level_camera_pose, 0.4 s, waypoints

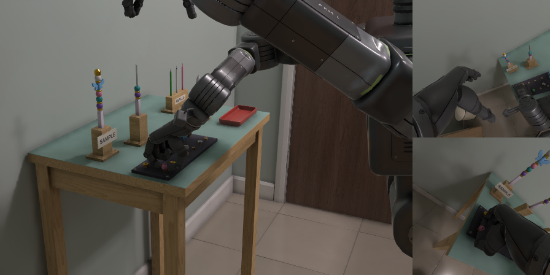R -89 505 1092, 0 100 0, -91 0 42, 5, tips 17 31 106, 18 60 108, 7 43 73, -10 40 65, -21 39 59. L -83 130 1014, 0 100 0, 97 0 -26, 96, tips 15 12 123, 21 -106 124, 4 -106 125, -13 -107 122, -28 -104 102. Camera 507, 0 36 93, 100 -1 0
R478626523500600500409500542005t500500500i500500500m500500500r500500500l500500500 L479533504500600500597500474096t500500500i500500500m500500500r500500500l500500500

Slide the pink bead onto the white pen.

R478626523500600500409500542001t501503498i501496498m500500496r500500496l500501496
